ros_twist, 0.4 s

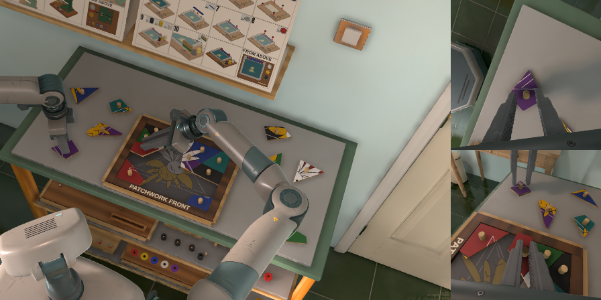R 635 106 69, -16 73 -67, 97 22 0, 12. L 543 339 51, 0 0 -100, 85 53 0, 36. Base. Camera -192 -312 1451, 54 11 -83, 34 -93 10

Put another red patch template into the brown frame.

right_twist: {linear: {x: 0.006, y: 0.005, z: -0.030}, angular: {x: 0.00, y: 0.00, z: 0.02}}
right_gripper: {position: 0.000}
left_twist: {linear: {x: 0.003, y: -0.001, z: -0.021}, angular: {x: 0.00, y: 0.00, z: 0.00}}
left_gripper: {position: 0.036}
cmd_vel: {linear: {x: 0.000, y: 0.000}, angular: {z: 0.000}}
